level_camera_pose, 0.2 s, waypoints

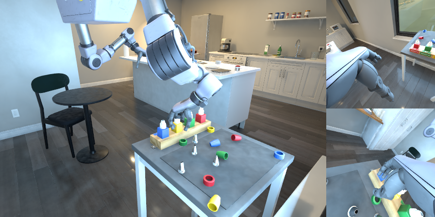R 73 375 734, -3 100 3, -95 -4 30, 40, tips 15 19 124, 23 74 125, 5 74 125, -11 40 66, -27 37 59. L -117 201 1298, 9 95 -31, -98 3 -19, 96, tips 15 12 123, 26 -105 124, 5 -106 125, -16 -106 122, -40 -102 103. Base. Camera 1347, 0 37 93, 100 -1 0
R518594434497600503405496530040t500500500i500500500m500500500r500500500l500500500 L471550575509595469402503481096t500500500i500500500m500500500r500500500l500500500 B500500500

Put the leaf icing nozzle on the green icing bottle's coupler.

R518597421498600502403498526040i500500499m500501500
